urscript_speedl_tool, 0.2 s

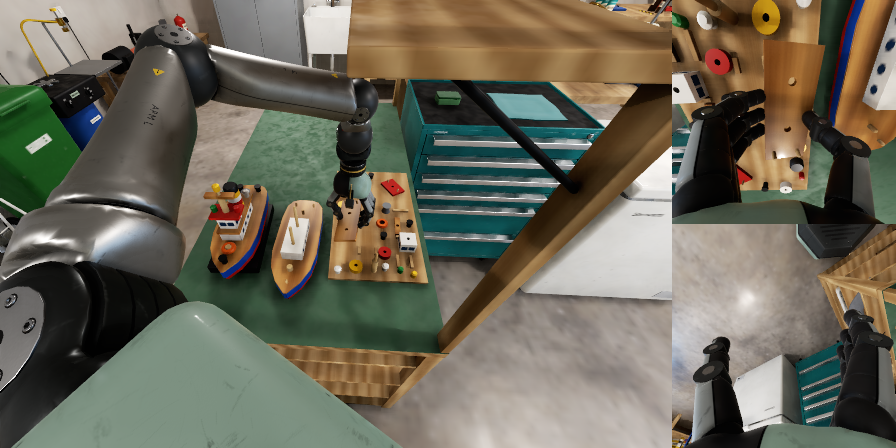R 508 332 -20, -1 100 0, -84 -1 54, 126, tips 0 -75 145, 23 74 147, 0 74 147, -23 74 147. L 39 519 490, 1 100 -6, -98 2 19, 41, tips 0 30 144, 23 -28 146, 0 -28 146, -23 -29 146. Base. Head 33 48. Camera 1466, 0 75 66, 100 0 0

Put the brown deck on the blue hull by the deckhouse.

speedl(in_tool([0.000, 0.000, 0.000, 0.00, 0.00, 0.00]), a=5) # right
rq_move(0) # right
set_thumb([0.000, 0.000, 0.000]) # right
set_index([0.000, 0.000, 0.000]) # right
set_middle([0.000, 0.000, 0.000]) # right
set_ring([0.000, 0.000, 0.000]) # right
speedl(in_tool([0.068, 0.128, -0.164, 0.02, -0.05, -0.07]), a=5) # left
rq_move(202) # left
set_thumb([0.000, 0.000, 0.000]) # left
set_index([0.000, 0.000, 0.000]) # left
set_middle([0.000, 0.000, 0.000]) # left
set_ring([0.000, 0.000, 0.000]) # left
set_base([0.000, 0.000, 0.00])
set_head([0.00, 0.00])
